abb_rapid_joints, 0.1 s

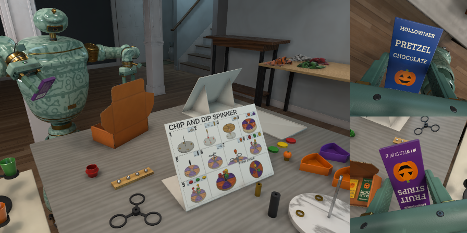R joints 127 80 -95 121 105 -78 54, 525 -341 356, 69 17 -70, 23 -97 -1, 54. L joints 77 74 -61 137 133 -122 104, 357 298 189, 0 -1 -100, 1 -100 1, 64. Torso joints 273. Base. Camera 1459 -819 617, -51 77 -39, 83 55 -1
T_ROB_R: MoveAbsJ [127.4,80.0,-95.1,121.5,104.9,-78.2,54.2], vmax, fine, tool0;
T_ROB_R: g_MoveTo 54.3;
T_ROB_L: MoveAbsJ [77.3,74.0,-61.0,136.6,133.1,-122.5,103.8], vmax, fine, tool0;
T_ROB_L: g_MoveTo 64.5;
Set_torso [272.5];
Set_base [0.0,0.0,0.0];

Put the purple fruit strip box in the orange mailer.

T_ROB_R: MoveAbsJ [127.0,78.5,-95.8,121.5,105.8,-80.3,56.9], vmax, fine, tool0;
T_ROB_R: g_MoveTo 44.9;
T_ROB_L: MoveAbsJ [78.7,70.9,-62.0,135.1,133.7,-124.0,106.1], vmax, fine, tool0;
T_ROB_L: g_MoveTo 55.1;
Set_base [0.0,-0.1,0.0];
